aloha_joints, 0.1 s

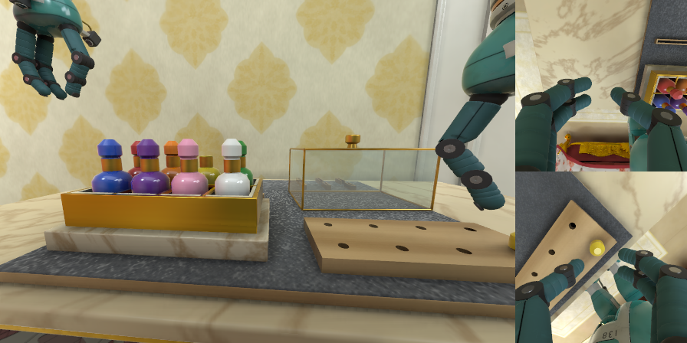R joints 138 88 -93 140 -67 84 32, 334 -212 879, -9 -5 -99, -69 -72 10, 39, tips 0 -29 146, 12 28 147, -12 27 146. L joints 145 98 -89 99 -67 106 -56, 465 373 1021, 1 -1 -100, 0 -100 1, 22, tips 0 20 145, 12 -19 146, -12 -19 147. Torso joints 337. Base. Head 5 8. Camera 182 8 918, 99 9 -14, 9 -100 0
[2.530, 1.704, -1.561, 1.734, -1.175, 1.854, -0.975, 0.17, 0.000, 0.020, 0.145, 0.012, -0.019, 0.146, -0.012, -0.019, 0.147, 2.414, 1.528, -1.631, 2.439, -1.173, 1.458, 0.553, 0.31, 0.000, -0.029, 0.146, 0.012, 0.028, 0.147, -0.012, 0.027, 0.146, 0.337, 0.000, 0.000, 0.000, 0.087, 0.140]

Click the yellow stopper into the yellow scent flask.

[2.530, 1.703, -1.562, 1.734, -1.176, 1.854, -0.975, 0.18, 0.000, 0.019, 0.145, 0.012, -0.020, 0.146, -0.012, -0.019, 0.147, 2.404, 1.523, -1.636, 2.435, -1.187, 1.452, 0.552, 0.30, 0.000, -0.026, 0.146, 0.012, 0.026, 0.147, -0.012, 0.026, 0.147, 0.337, 0.000, 0.000, 0.000, 0.086, 0.139]
